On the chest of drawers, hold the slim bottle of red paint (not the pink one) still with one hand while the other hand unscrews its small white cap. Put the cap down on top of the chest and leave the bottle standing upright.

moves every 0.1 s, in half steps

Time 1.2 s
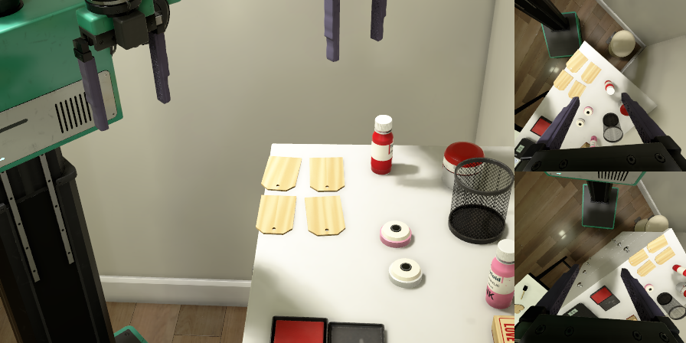C537 R453632456500600500577500563080e384586429 L527640506500600500578500563080e481594562

R496498501 L496498501
R503502503499496496500 L500500500500504500500
R513510508499492492500 L504504499500512500466
R526518514497488486500 L508510499500520500500
R539522521496482482500 L512514498500526500500
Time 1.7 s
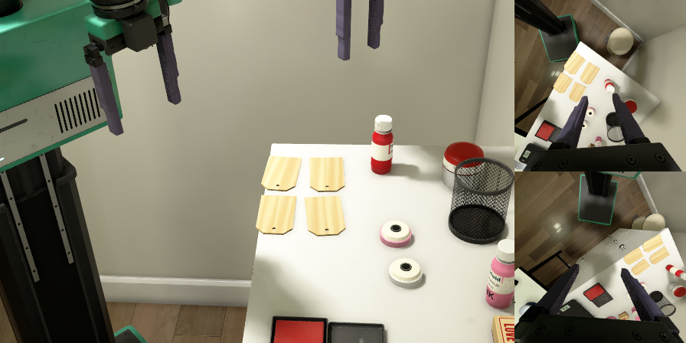C537 R457635458507600499572496569080e385586429 L529642505499600500584501554046e482595562

R547526526495478479500 L515518499499532498500
R549530528496476474500 L516520499499534498500
R552530529496474474500e512508498 L514520497500536500500
R552530529496474474500e515508499 L512520498500536500500
R552530529496474474500e514510497 L514522497499536498500
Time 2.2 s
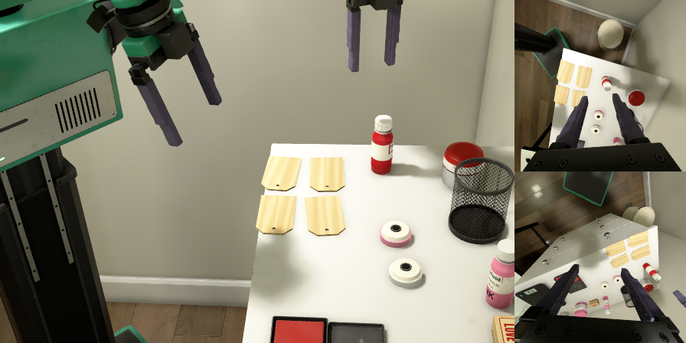C537 R472644466530595498552485584080e390589429 L534648505499600500597501523046e486600561

R552530529495474472500e516512497 L512524498499536498500
R552530529497474472500e516514499 L510524499500536500500
R552530529497474473500 L510524499500536500500
R553528531496474474500 L508526499499536498500
R553528531495476472500 L506526498499536498500
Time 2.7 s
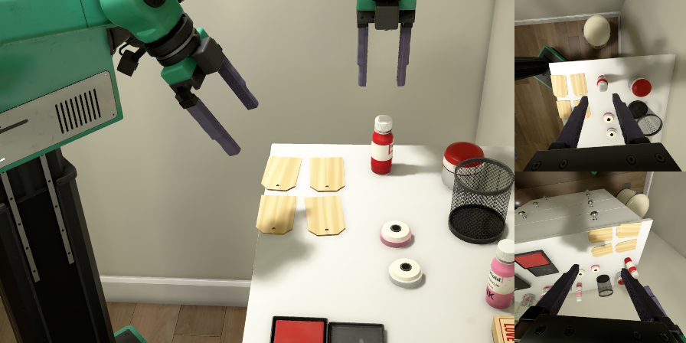C537 R488652474551586504525480595080e395592429 L538656504500600500599500488046e489605561

R553528531495476472500 L504526499500536500500
R551528531496474474500 L502526499500536500500
R550528530497474473500 L500526500499534498500
R552528529497474472500e530530501 L498524501499532498500
R551528531495474472500 L498514501500544500500
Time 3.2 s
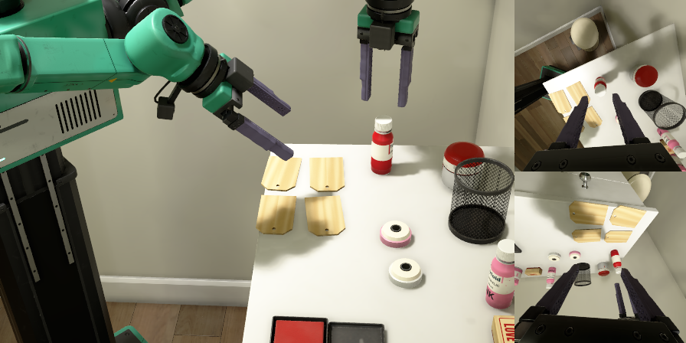C537 R503661482568571516496482598080e403599429 L539663504500600500589500455046e491610562

R549528532496474474500 L496504501500564500500
R548528530497474473500 L496500501500584500500
R550528530497476472500 L496498501500598500500
R548528530495476472500 L498498501499606498500
R548528530495474472500 L496498501499608498500
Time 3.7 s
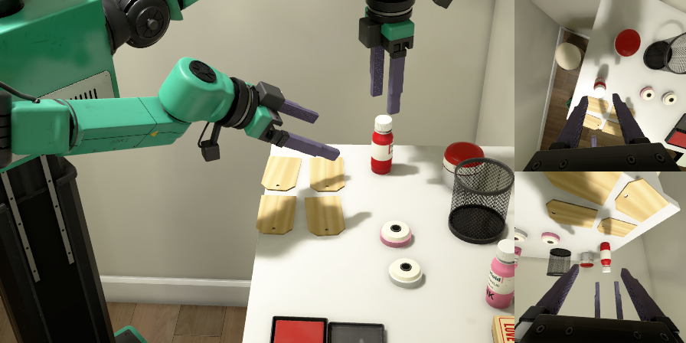C537 R517669492578555531469490595080e412617428 L539663504500600500523500403046e493614562

R546526529496476474500 L496498501500608500500
R538526525497480478500 L496498501500610500500
R529520518498484482500 L496498501500598500500
R520514510497488486500 L496496499500578500500
R511506507499494492500 L494498500500550500500
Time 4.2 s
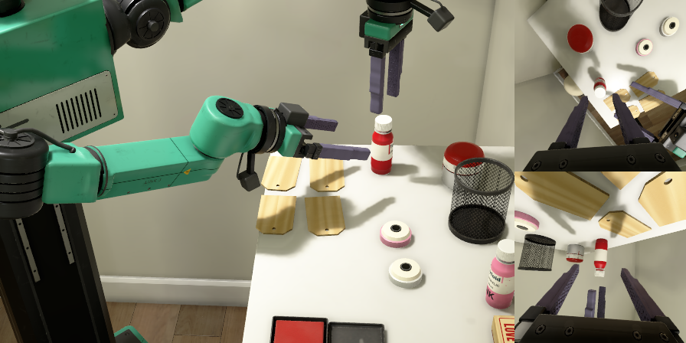C537 R526675497580543543453500588080e417635432 L539663504500600500440500420046e493616562

L494498502500522500500
R498498501499500498500 L496498501
hold
R496498499500500500500
hold
hold
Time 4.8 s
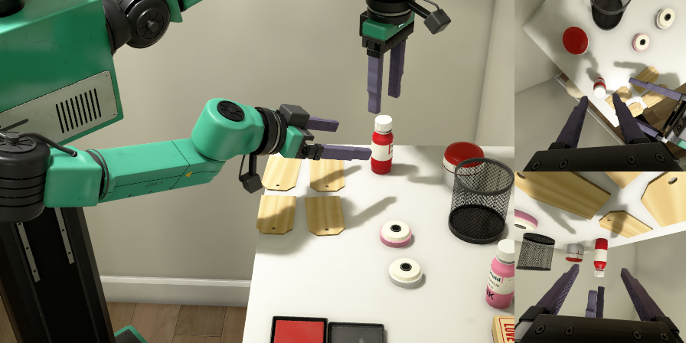C537 R526675497580542543453500588080e417637432 L539663504500600500436500423046e494616562

L494496502
L492496503
hold
hold
hold
L497508499499508498500
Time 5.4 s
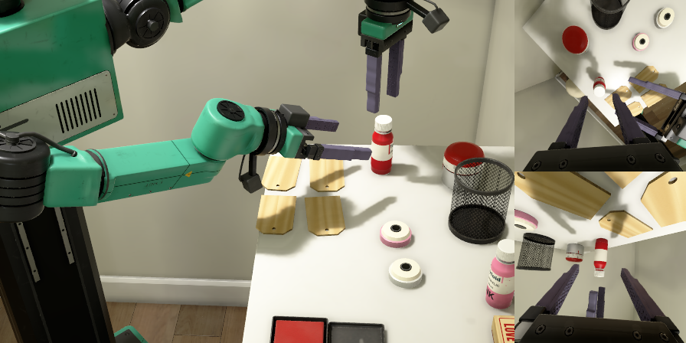C537 R526675497580542543453500588080e417637432 L538663504500600500436500423046e493617562

L497518499499516498500
L496526501500520500500
R498498501 L496530501500522500500
L496528501500520500500
L496524501500516500500
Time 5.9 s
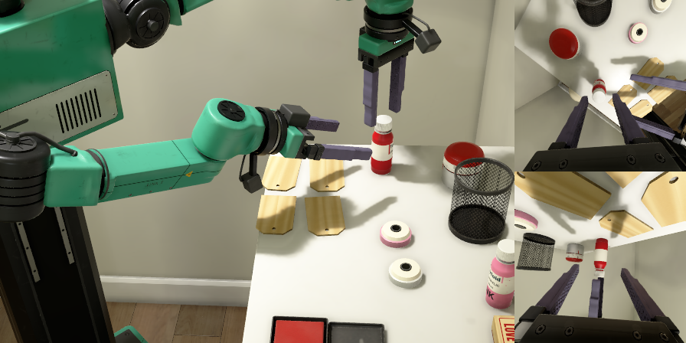C537 R526675497580542543453500588080e417637432 L539670504500600500423500436046e494622563

L496518501
L496512501
hold
hold
L496498501499500498468
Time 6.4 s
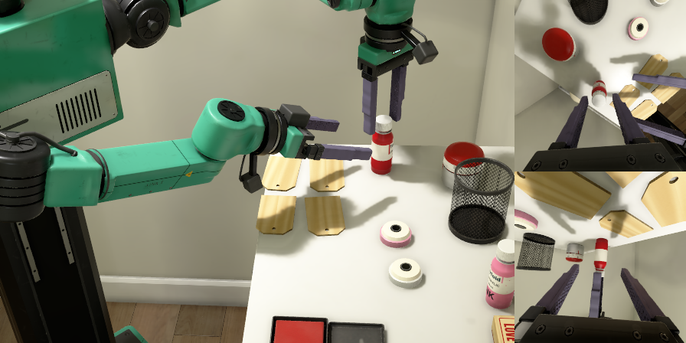C537 R526675497580542543453500588080e417637432 L539674504500600500421500439046e494624564

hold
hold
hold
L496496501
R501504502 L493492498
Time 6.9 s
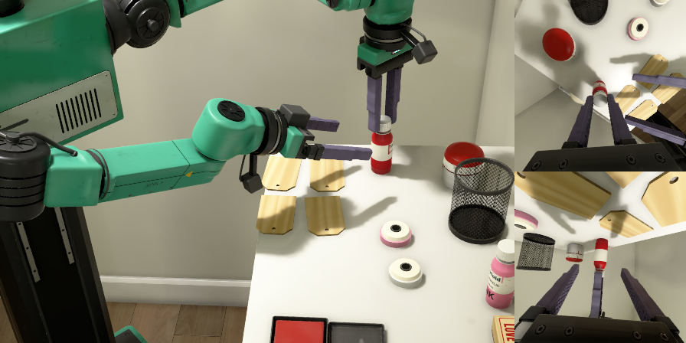C537 R526675497580542543453500588080e417637432 L539674504500600500421500439025e494625564

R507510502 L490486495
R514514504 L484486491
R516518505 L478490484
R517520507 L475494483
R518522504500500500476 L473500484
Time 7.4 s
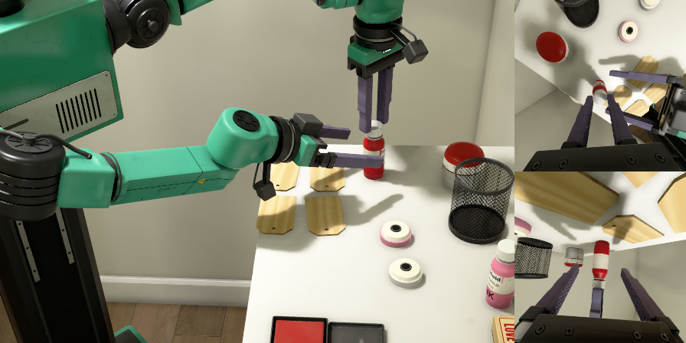C537 R532681499580542543452500588080e419641437 L534671500501600500421501439026e494621563

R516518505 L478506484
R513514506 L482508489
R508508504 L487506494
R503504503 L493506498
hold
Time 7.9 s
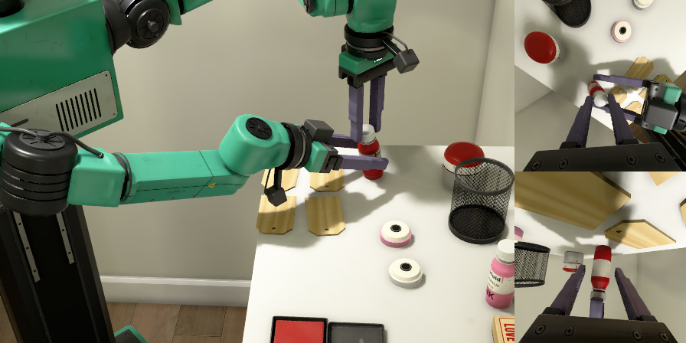C537 R535684500580542543452500588056e421643442 L531674498500600500421500439029e494621563

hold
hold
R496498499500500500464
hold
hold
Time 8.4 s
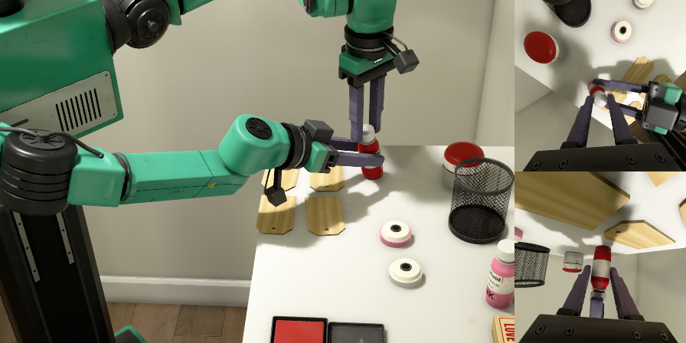C537 R535684500580542543452500588032e421643442 L531674498501600500421500439027e494621563

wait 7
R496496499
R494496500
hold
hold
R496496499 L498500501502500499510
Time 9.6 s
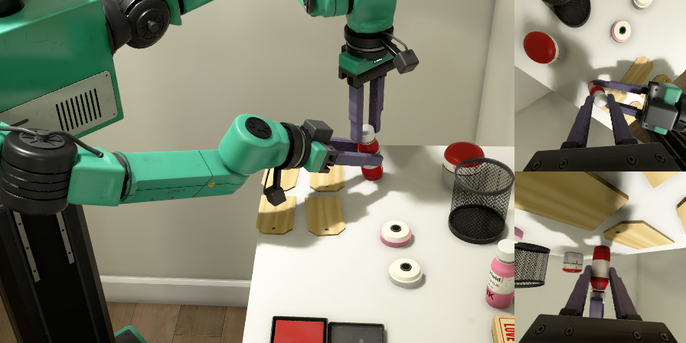C537 R535684500579543543452500588032e421643442 L531674498500600500421500439027e494621563

L498500501502500499507
L498500501500500500500
hold
L496498501501500497500
L496496501509500489500
